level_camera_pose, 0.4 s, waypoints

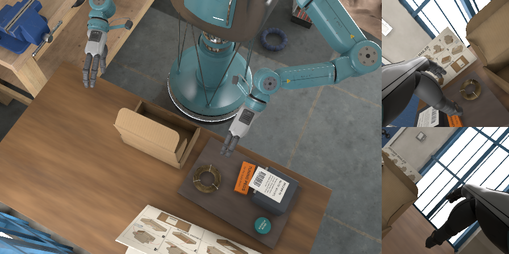R -256 981 573, -9 79 -61, -12 -62 -78, 96, tips 15 -12 123, 21 106 124, 4 107 125. L 160 1059 394, -17 96 -21, 40 26 88, 88, tips 15 4 124, 21 -98 126, 4 -98 125. Base. Camera 1252, 3 92 38, 100 -3 0
R436745393491579439488438422096t500500500i500500500m500500500 L540765349483596479540526588088t500500500i500500500m500500500 B500500500

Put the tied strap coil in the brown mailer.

Ri500500501m500499500 L540765348483596479540526588088i499501500m499501501 B485601406
